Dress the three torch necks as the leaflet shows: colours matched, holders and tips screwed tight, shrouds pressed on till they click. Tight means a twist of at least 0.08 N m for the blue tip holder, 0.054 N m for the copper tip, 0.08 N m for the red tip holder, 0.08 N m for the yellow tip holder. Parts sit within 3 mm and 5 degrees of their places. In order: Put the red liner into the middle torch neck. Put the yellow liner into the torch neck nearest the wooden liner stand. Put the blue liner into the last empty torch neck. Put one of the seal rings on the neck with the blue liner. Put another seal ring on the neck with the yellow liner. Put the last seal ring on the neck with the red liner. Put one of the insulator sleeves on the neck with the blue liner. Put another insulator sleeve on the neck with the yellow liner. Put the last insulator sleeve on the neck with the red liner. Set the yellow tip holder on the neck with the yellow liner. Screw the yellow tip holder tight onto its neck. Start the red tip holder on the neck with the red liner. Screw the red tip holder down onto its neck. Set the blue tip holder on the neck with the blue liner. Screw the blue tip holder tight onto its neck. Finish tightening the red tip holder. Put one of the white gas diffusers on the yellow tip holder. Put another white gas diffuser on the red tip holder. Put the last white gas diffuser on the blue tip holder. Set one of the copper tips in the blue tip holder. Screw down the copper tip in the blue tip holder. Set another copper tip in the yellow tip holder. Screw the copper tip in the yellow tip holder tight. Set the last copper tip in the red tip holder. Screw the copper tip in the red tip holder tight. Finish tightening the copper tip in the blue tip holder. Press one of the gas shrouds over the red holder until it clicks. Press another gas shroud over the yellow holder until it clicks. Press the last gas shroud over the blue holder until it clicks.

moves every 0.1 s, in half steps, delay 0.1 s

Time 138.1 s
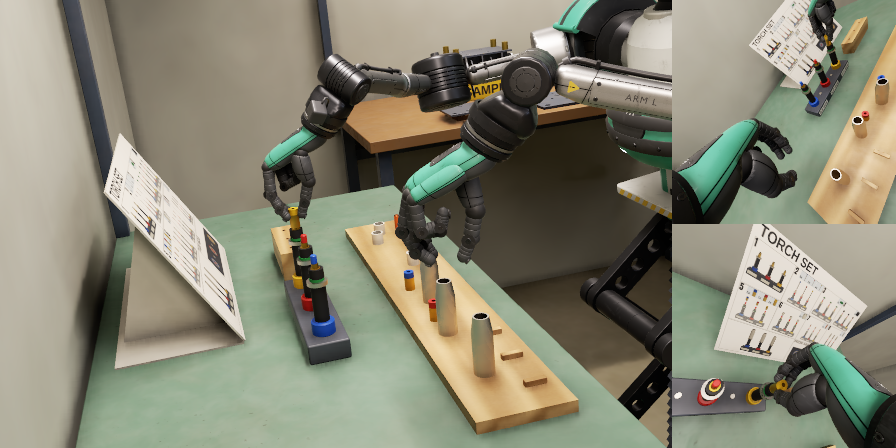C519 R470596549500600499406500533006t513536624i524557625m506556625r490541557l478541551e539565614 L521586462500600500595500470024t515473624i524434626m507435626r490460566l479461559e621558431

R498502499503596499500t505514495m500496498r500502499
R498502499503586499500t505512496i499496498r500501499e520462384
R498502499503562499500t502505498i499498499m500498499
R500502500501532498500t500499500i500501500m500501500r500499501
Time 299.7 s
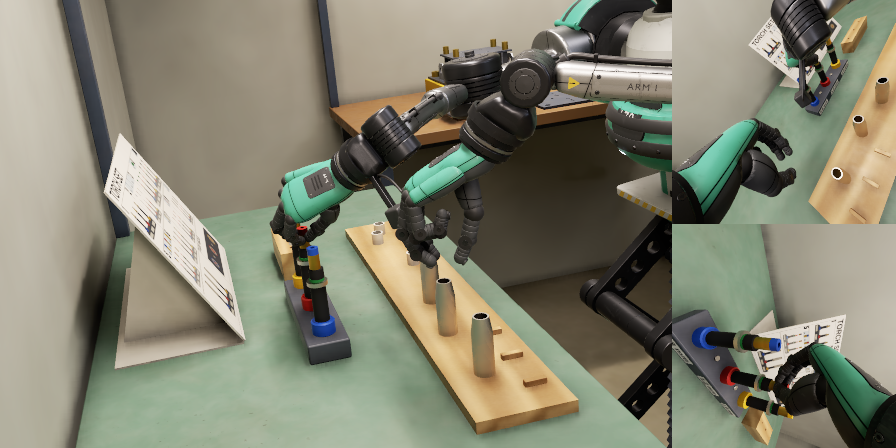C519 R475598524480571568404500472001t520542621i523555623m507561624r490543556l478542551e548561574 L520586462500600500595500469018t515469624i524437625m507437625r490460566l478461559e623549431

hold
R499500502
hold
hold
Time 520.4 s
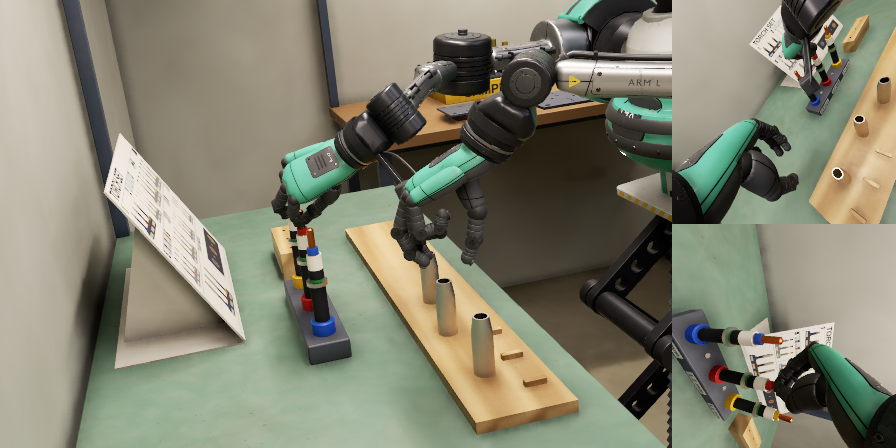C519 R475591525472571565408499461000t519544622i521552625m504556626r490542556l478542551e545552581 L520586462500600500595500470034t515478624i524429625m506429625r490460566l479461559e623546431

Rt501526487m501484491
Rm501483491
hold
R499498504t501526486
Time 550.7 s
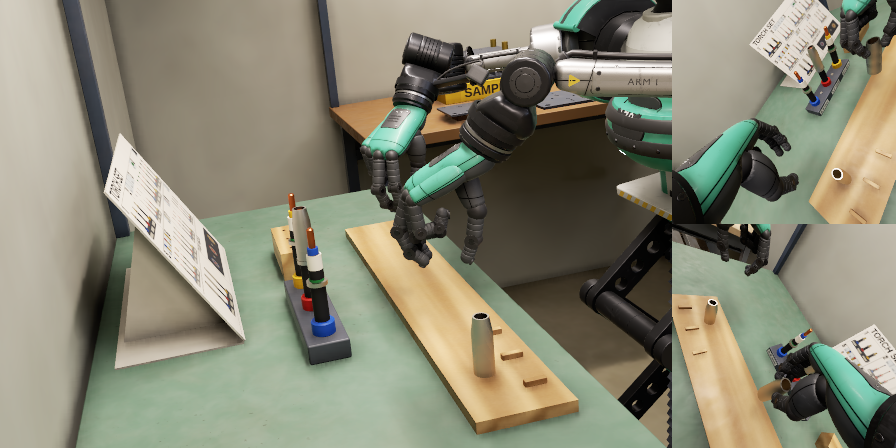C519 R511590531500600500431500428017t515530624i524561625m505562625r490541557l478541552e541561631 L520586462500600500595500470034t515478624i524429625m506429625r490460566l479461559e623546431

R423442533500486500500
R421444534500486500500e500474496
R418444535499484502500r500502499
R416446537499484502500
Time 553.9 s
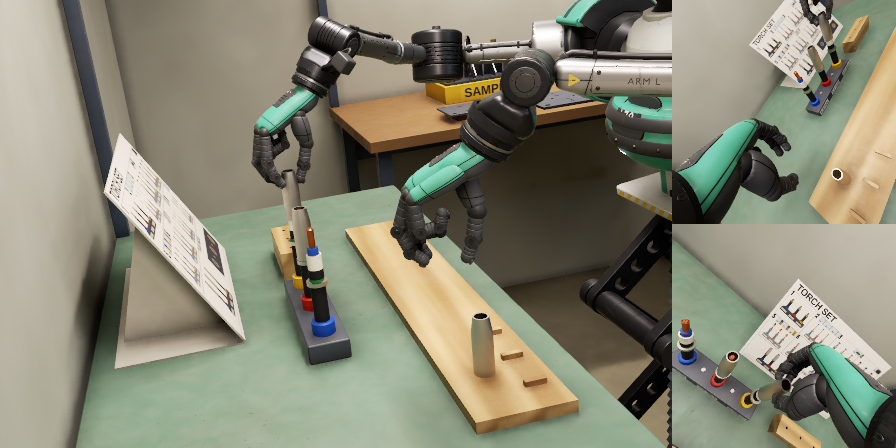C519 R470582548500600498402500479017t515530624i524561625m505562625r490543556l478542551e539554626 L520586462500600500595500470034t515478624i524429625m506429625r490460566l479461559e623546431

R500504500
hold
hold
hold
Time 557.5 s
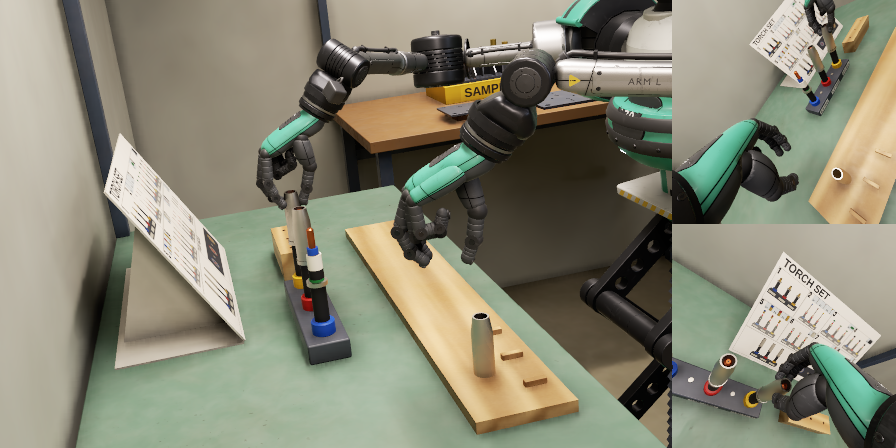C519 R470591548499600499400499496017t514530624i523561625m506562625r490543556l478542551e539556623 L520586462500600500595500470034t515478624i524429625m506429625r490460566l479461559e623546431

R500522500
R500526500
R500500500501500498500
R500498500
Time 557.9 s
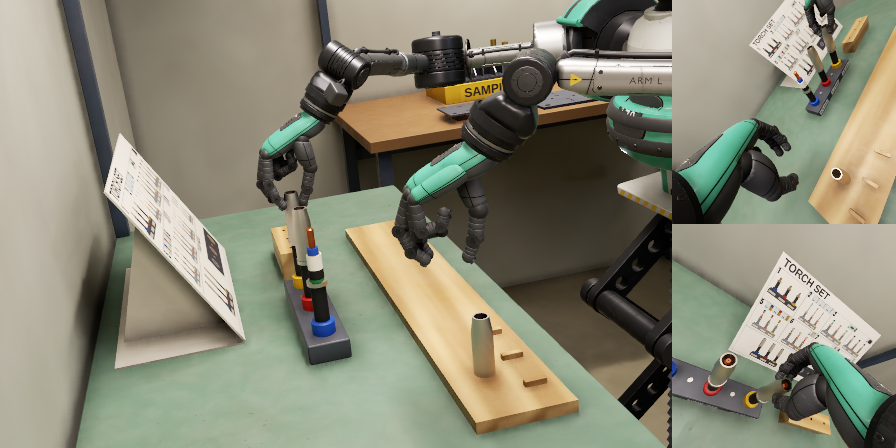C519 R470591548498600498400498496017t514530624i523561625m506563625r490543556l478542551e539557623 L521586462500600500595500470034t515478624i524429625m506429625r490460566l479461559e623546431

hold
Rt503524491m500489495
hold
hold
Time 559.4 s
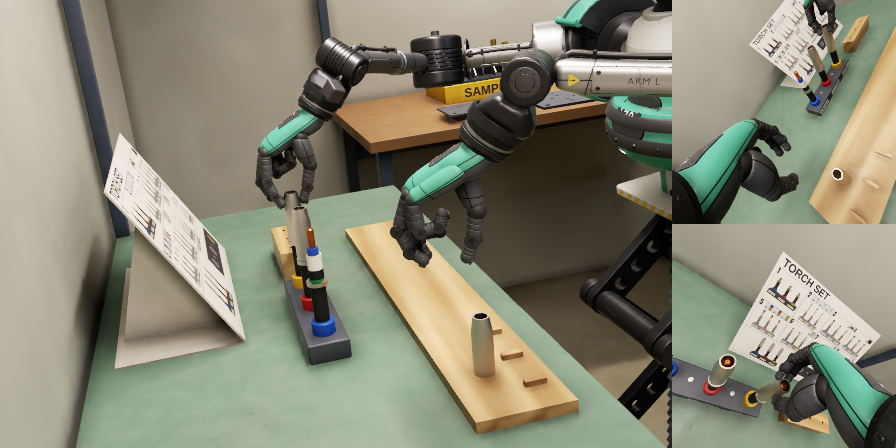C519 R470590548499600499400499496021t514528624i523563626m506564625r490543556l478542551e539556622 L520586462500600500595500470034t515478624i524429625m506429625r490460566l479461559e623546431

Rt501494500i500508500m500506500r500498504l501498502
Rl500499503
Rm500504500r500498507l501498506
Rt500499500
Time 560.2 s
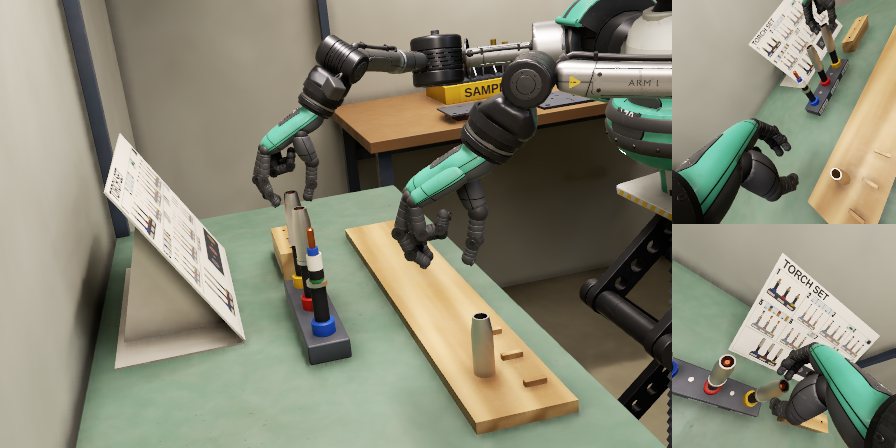C519 R470589548500600499400500496034t515522624i524572626m506571625r490541564l478540558e539556622 L521587462500600500595500470034t515478624i524429625m506429625r490460566l479461559e624546431

R507458520500494500500r500500502 L534544528
R516468547500484500500 L538562529
R526484574500472500500 L536570529
R531498593500466500500e534508607 L528558523
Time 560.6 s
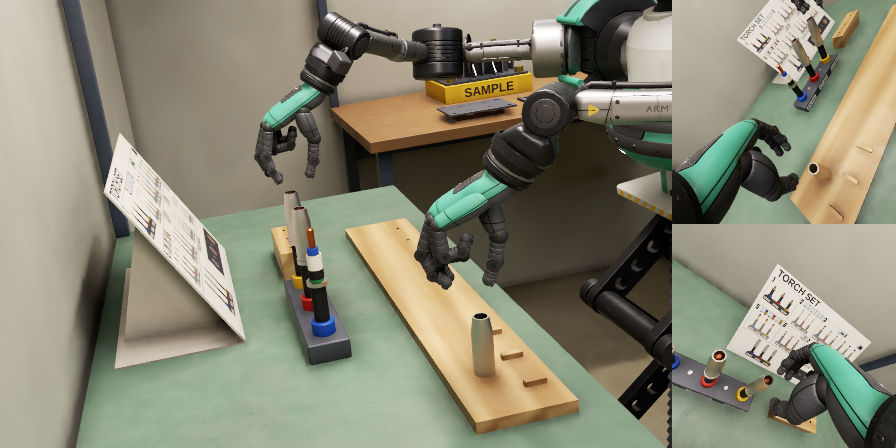C519 R473582555499600499401499488034t515522624i524572626m506571625r490541566l478539559e540554627 L527598467500600500595500470034t515478624i524429625m506429625r490460566l479461559e628550430

R533504600501464498500 L516538515
R535508601501464498500 L506518507
R533512598501462498500
R533512598501462498500
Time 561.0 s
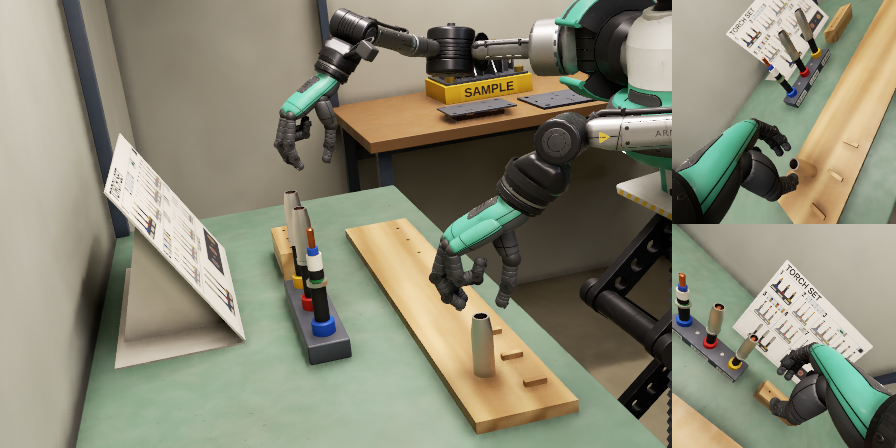C519 R480582575499600500407499463034t515522624i524572626m506571625r490541566l478539559e548556649 L530605470500600500595500470034t515478624i524429625m506429625r490460566l479461559e631552430

R533512598500464500500
R533512598500466500500
R530512590501466498500
R523510569501474498500
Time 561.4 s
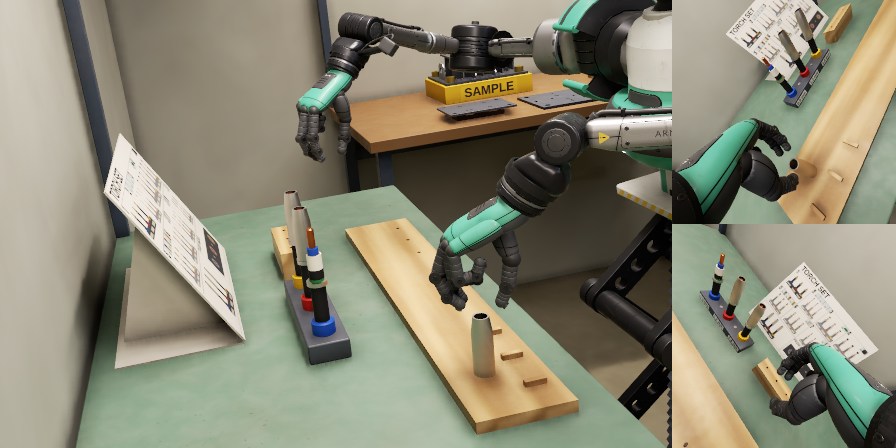C519 R487585596499600500420499440034t515522624i524572626m506571625r490541566l478539559e562559666 L530605470500600500595500470034t515478624i524429625m506429625r490460566l479461559e631552430

R513506544501484498500
R507502520501492498500
hold
R500500500
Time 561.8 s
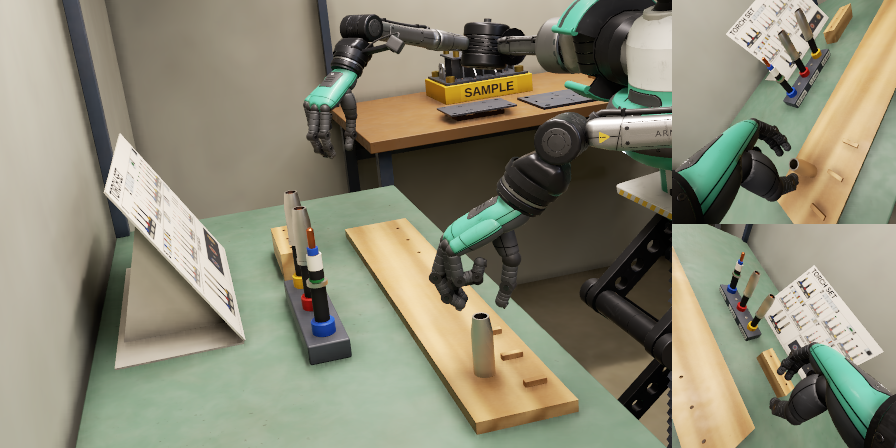C519 R489586604500600501427500432034t515522624i524572626m506571625r490541566l478539559e569559671 L530605470500600500595500470034t515478624i524429625m506429625r490460566l479461559e631552430

hold
L500502500t500498500i500503500m500502500
L500508500t500495500i500502500
L499518502t500498500
L499528502t500495499i500502499m500502499
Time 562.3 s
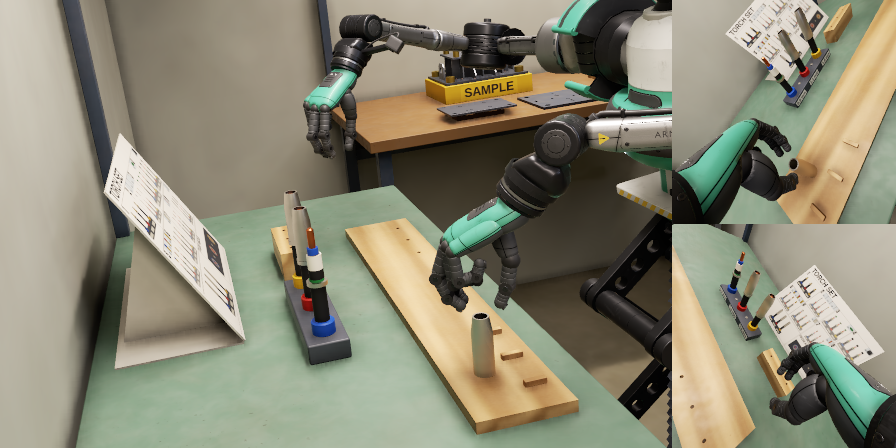C519 R489586604500600501427501432034t515522624i524572626m506571625r490541566l478539559e569559671 L530606470500600500595500470031t515476624i524430625m506430625r490460566l479461559e631552430

L500532500502500501500t500501500i500501500m500501500
L500528500
L500522500t499500501i500501501m500501501
L500514500t500496500i500504500m500504500
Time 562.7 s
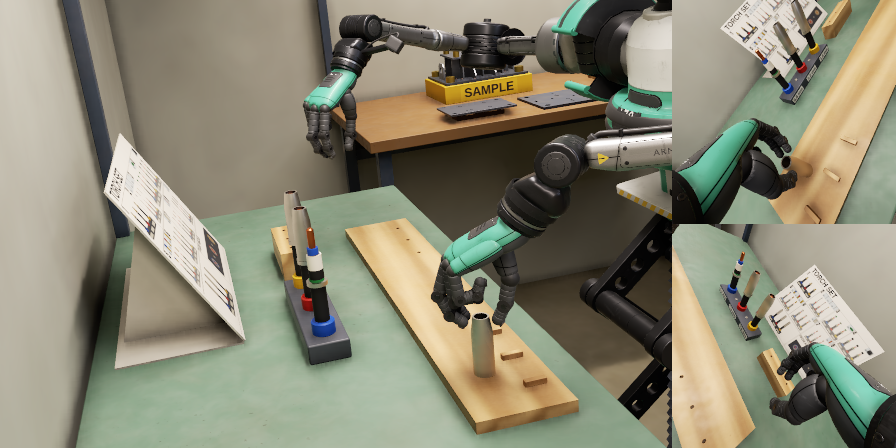C519 R489586604500600501427501432034t515522624i524572626m506571625r490541566l478539559e569559671 L530612470500600500595500470028t515474624i524431625m506431625r490460566l479461559e630553430

L500508500i500505500m500505500
L500504500t500495500i500506500m500505500
Lt500498500i500505500m500505500
Lt500499500i500501500m500501500
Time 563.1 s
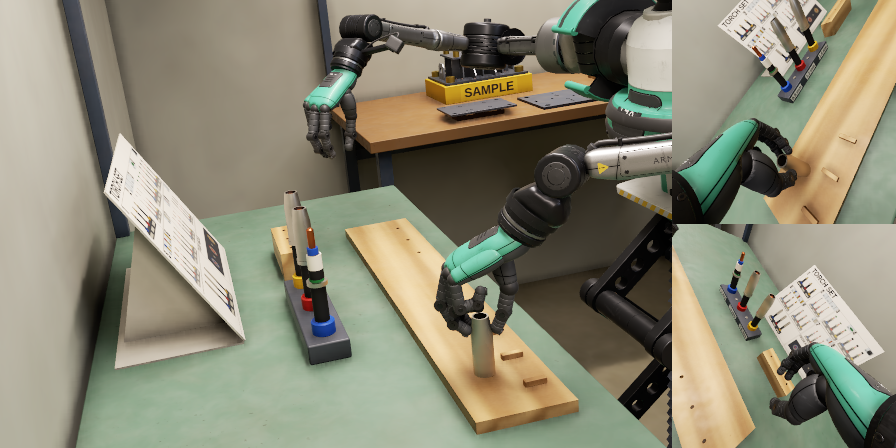C519 R489586604500600501427501432034t515522624i524572626m506571625r490541566l478539559e569559671 L530614470500600500595500470021t515472625i524436626m506436625r490460566l479461559e630553430

Lt501492498i499503499m500503499r500500499
Lt501484495i499506498m500505497r500500497l500500498
Lt502480493i499508497m499508496l501500497
Lt502482494r500500497
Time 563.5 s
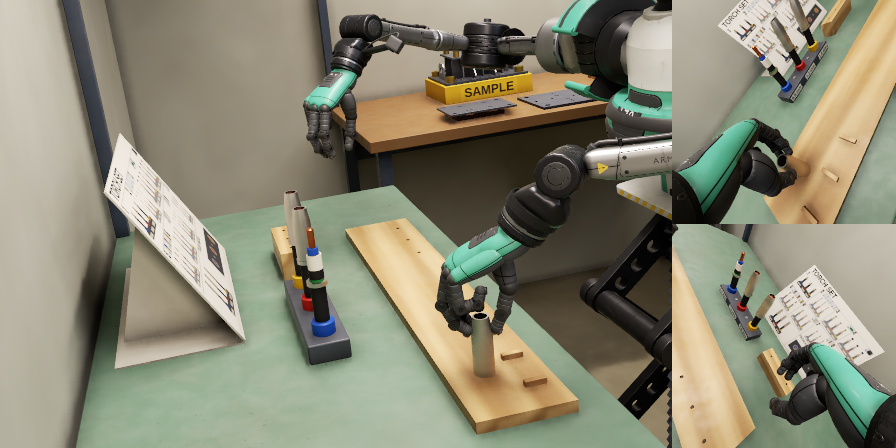C519 R489586604500600501427501432034t515522624i524572626m506571625r490541566l478539559e569559671 L530614470500600500595500470018t515470624i524437626m507437625r490460564l479461558e630553430

Lt502482495i498510497m499510497r500500497l501499497
L500498500t501483495r500500497
L500484500r500500497l500500498
L497464501500502500500m500509496r500500497l500500498
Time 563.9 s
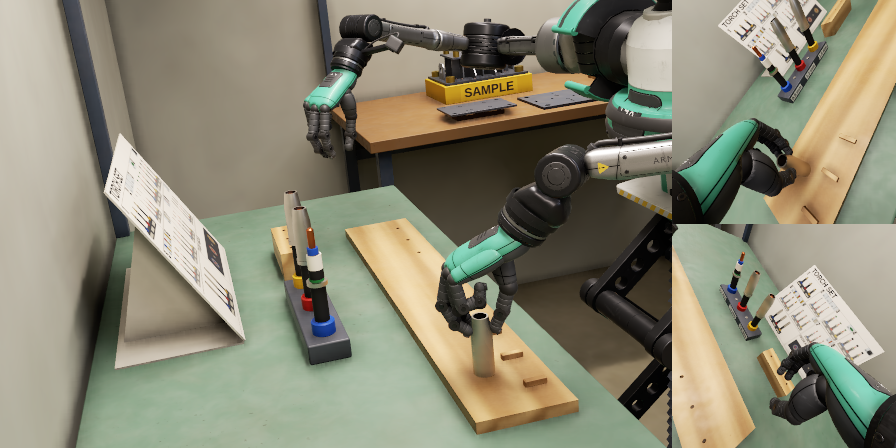C519 R489586604500600501427501432034t515522624i524572626m506571625r490541566l478539559e569559671 L530614470500600500595500470017t516469624i523438625m505437625r490460560l479460555e630553430

L492434503
L486412510500504500500
Re500502500 L471404519500508500500r500499498l500499498e466464506
Re503494503 L458410527498510499500
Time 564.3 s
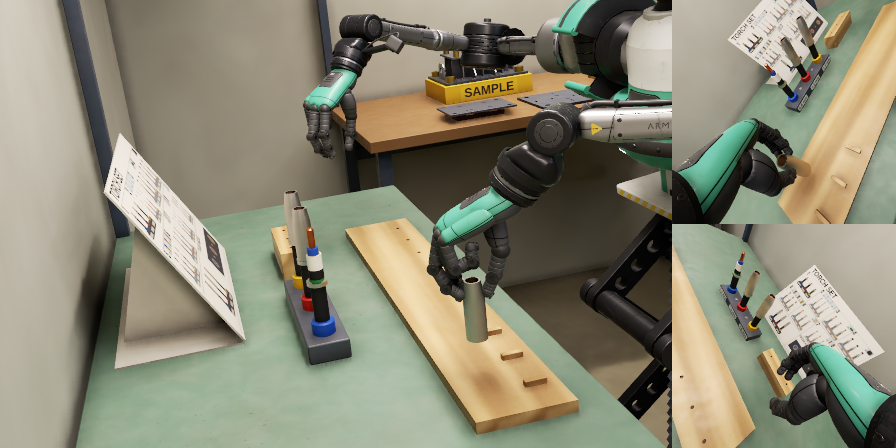C519 R489586603500600501427501432034t515522624i524572626m506571625r490541566l478539559e569559671 L528599472499600501595501468017t516470624i523438625m506437625r490460558l479460553e629551430

L444420534498512499500
L437432542501512498500r499499499l500499499
L428436548502514501500
L423444550500514500500e417456539
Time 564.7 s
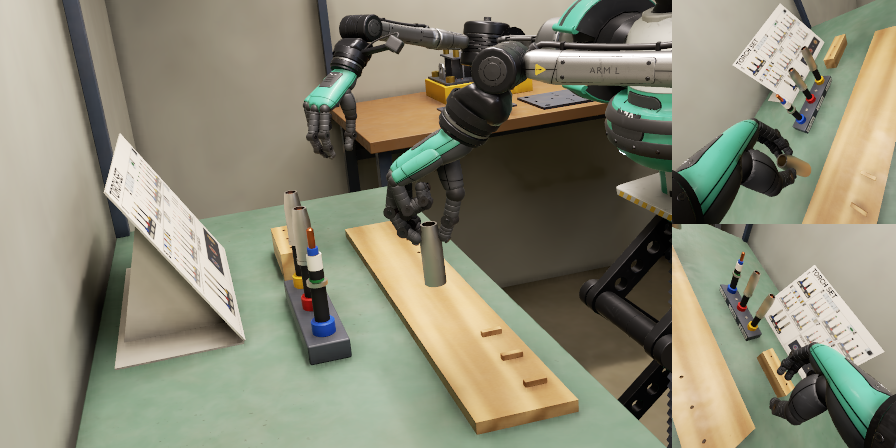C519 R489586603500600501427501432034t515522624i524572626m506571625r490541566l478539559e569558672 L516583479501600500591500460017t516470624i523438625m506437625r490459556l478459551e616543434

L420448553499514502500t500482494r500498500
L417448554499514502500
L417452554499514502500
L418454552501516503500
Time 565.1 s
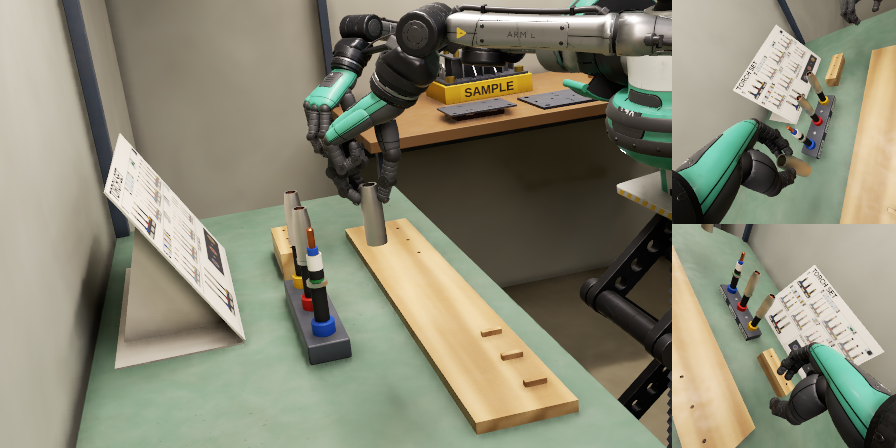C519 R489586604500600501427501432034t515522624i524572626m506571625r490541566l478539559e569557672 L499572491501600500586499450017t515469624i523438625m506437625r490457556l478458551e597535443

L421466549501514503500
L429482546499510502500
L448502536499506502500
L466516523e472502534
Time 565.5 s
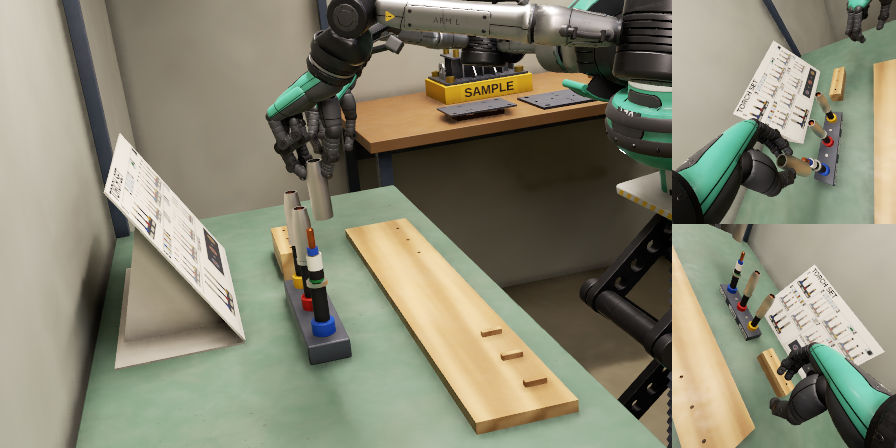C519 R489586604500600501427501432034t515522624i524572626m506571625r490541566l478539559e569557672 L483566501500600500581500442017t515469624i523438625m506437625r490457556l478459551e581534458

L482516508
L493506502
hold
hold
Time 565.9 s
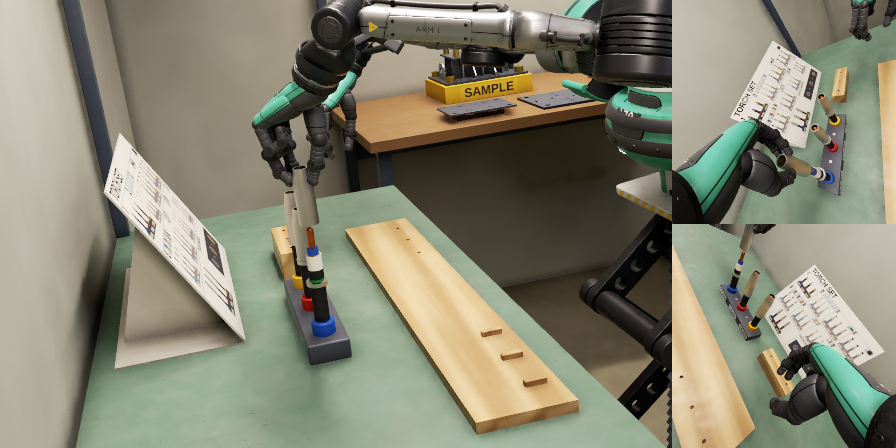C519 R489586603500600501427501432034t515522624i524572626m506571625r490541566l478539559e569558672 L480569503500600501581500442017t515469624i523438625m506437625r490457556l478459551e577534463

hold
L502510501499500504500
L505520504500500506500
L505532504
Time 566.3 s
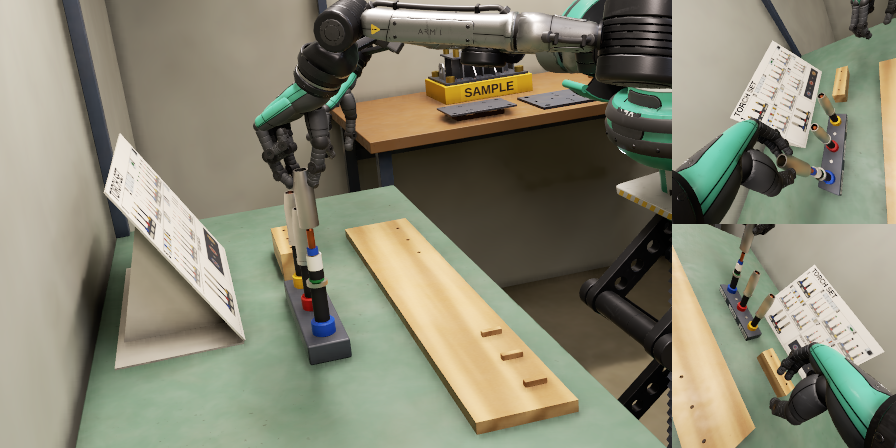C519 R489586604500600501427501432034t515522624i524572626m506571625r490541566l478539559e569558672 L480571503498600500581502442017t515469624i523438625m506437625r490457556l478459551e577534462

L502536501
L500536500
L500530500
L502520501
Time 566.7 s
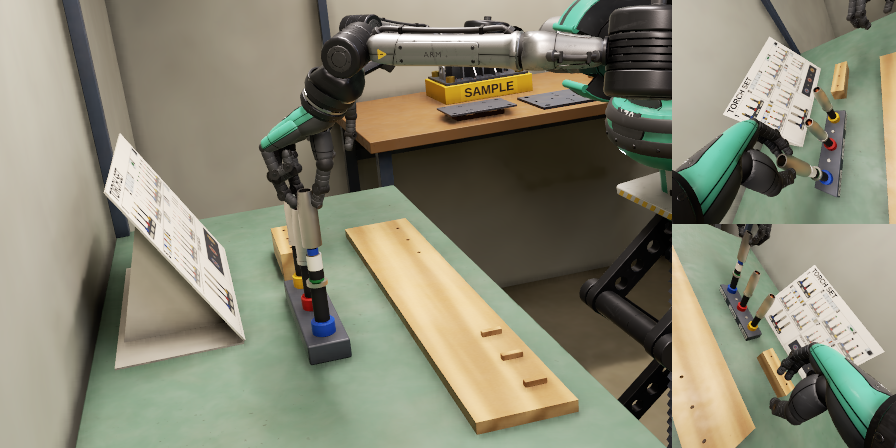C519 R489586604500600501427501432034t515522624i524572626m506571625r490541566l478539559e569558672 L480578504497600500581503442017t515469624i523438625m506437625r490457556l478459551e578537460

L502514501500494500500
L502506501500464500500
L502502501500430500500e515446506
L502498501499410502500
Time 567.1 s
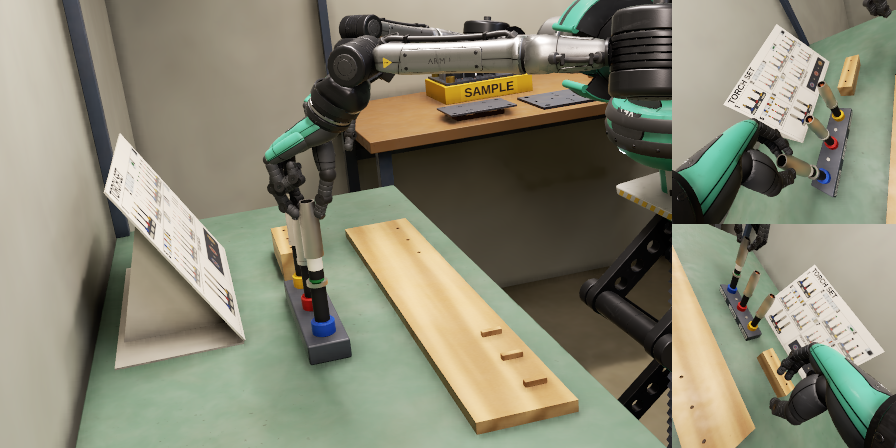C519 R489586603500600501427501432034t515522624i524572626m506571625r490541566l478539559e569558672 L480581504497600500590502457017t515469624i523438625m506437625r490457556l478459551e579537459

L501498503499406502500
L499498502500406500500
L499500502498412499500e477462566
L500502500497444501500
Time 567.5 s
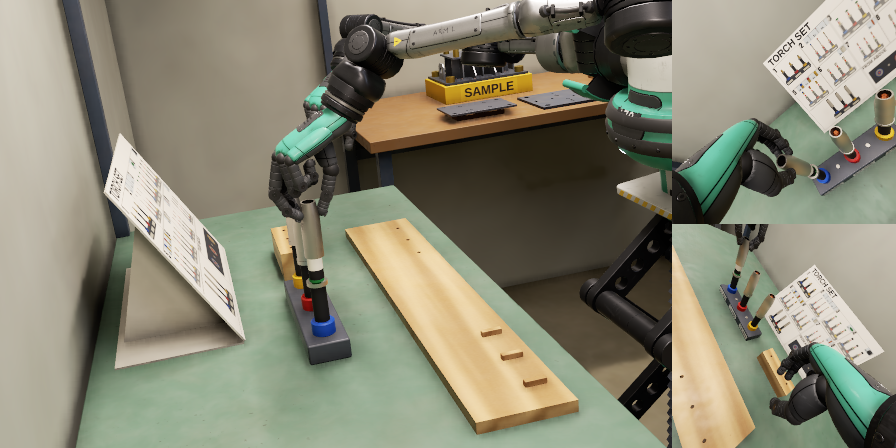C519 R489586604500600501427501432034t515522624i524572626m506571625r490541566l478539559e569558672 L480581504498600499598502522017t515469624i523438625m506437625r490457556l478459551e579525465

L500502500497478501500
hold
hold
hold
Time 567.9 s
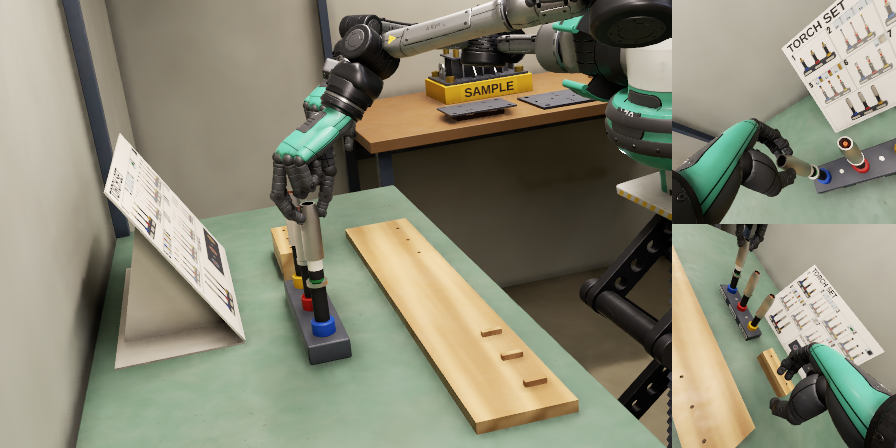C519 R489586603500600501427501432034t515522624i524572626m506571625r490541566l478539559e569557672 L480582504498600498592503538017t515469624i523438625m506437625r490457556l478459551e577523471

hold
hold
hold
hold
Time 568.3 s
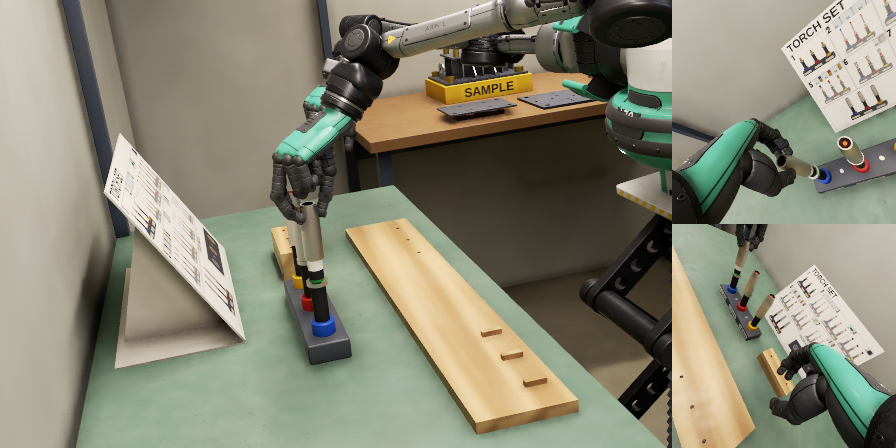C519 R489586604500600501427501432034t515522624i524572626m506571625r490541566l478539559e569557672 L480582504498600498593503538017t515469624i523438625m506437625r490457556l478459551e577523471

hold
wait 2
Lm500510495
L499502502t501478492i498512495m500512494
L497506501501500498500i498512496
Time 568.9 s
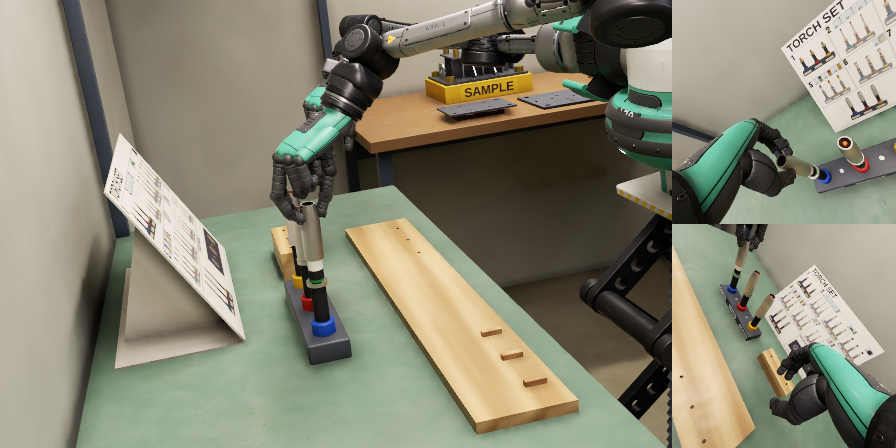C519 R489586604500600501427501432034t515522624i524572626m506571625r490541566l478539559e569557672 L480582504498600498593503538017t515469624i523438625m506437625r490457556l478459551e577523471

L497508501t502477492
L499508502
L500508500
L500508500
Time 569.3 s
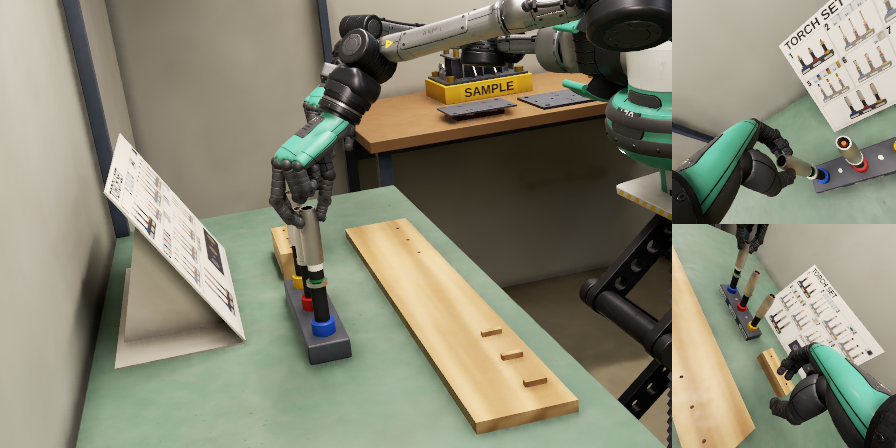C519 R489586604500600501427501432034t515522624i524572626m506571625r490541566l478539559e569557672 L479584504499600498593502538017t514469624i523438625m506437625r490457556l478459551e576524472

L501508498
L502508501
L502506501500526500500
L502504501500560500500
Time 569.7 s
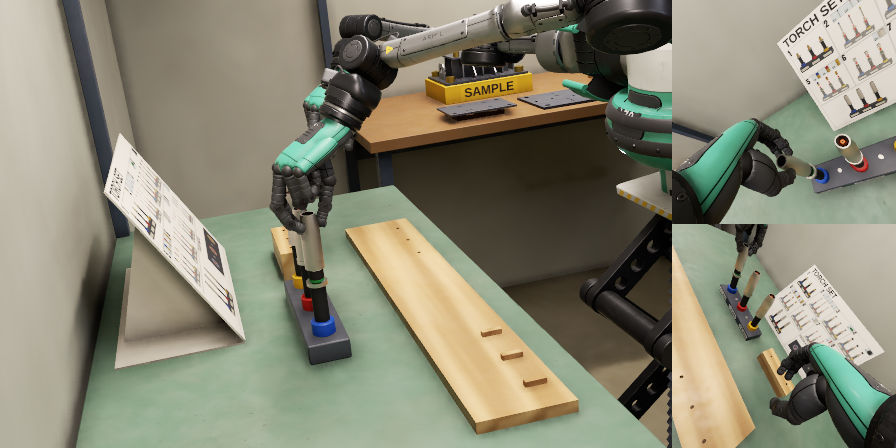C519 R489586604500600501427501432034t515522624i524572626m506571625r490541566l478539559e569557672 L479586504499600498593502538017t514469624i523438625m506437625r490457556l478459551e576524472

L501502496501582498500e521532444
L501502496501588498500
L501500498502588501500
L501500498502588501500
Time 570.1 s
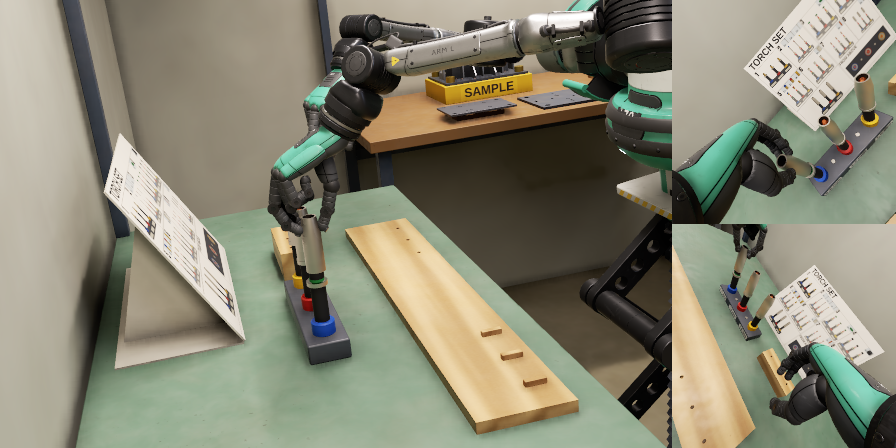C519 R489586603500600501427501432034t515522624i524572626m506571625r490541566l478539559e569557672 L480586504499600498599501487017t515469624i523438625m506437625r490457556l478459551e579531462

L499500497502564501500
L500504500502530501500
L502506501
L502506501
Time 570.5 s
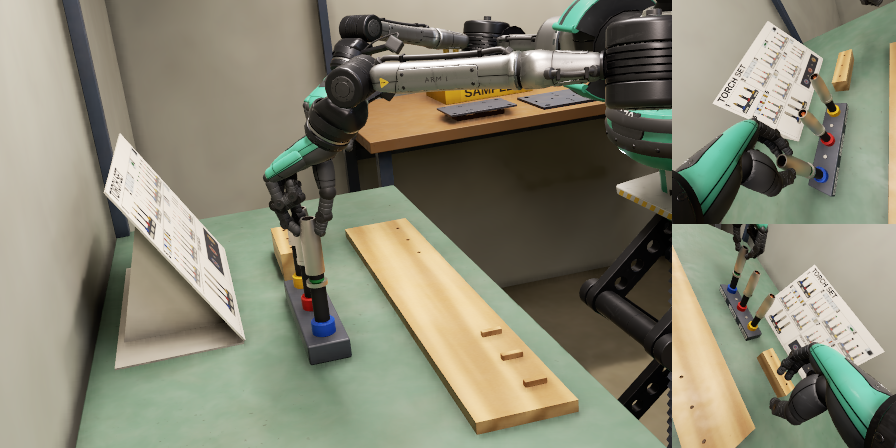C519 R489586603500600501427501432034t515522624i524572626m506571625r490541566l478539559e569557672 L479587504498600499584501446017t515469624i523438625m506437625r490457556l478459551e578540459

L500508500e499496502
L500508500
L500506500500474500500
L502502501500440500500
